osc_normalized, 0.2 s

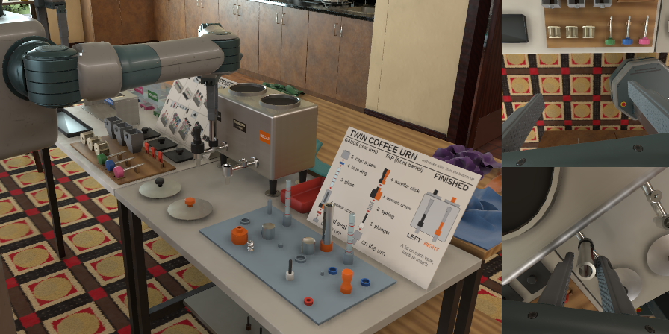R 711 17 225, 0 1 -100, -79 -61 -1, 35. L 420 472 431, 0 0 -100, 0 -100 0, 128. Base. Camera -402 -1267 790, 65 64 -41, 71 -71 1

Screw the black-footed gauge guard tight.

[-0.003, 0.000, -0.001, -0.003, -0.021, 0.683, 0.45, 0.000, 0.000, 0.000, 0.000, 0.000, 0.000, -1.00, 0.000, 0.000, 0.000]
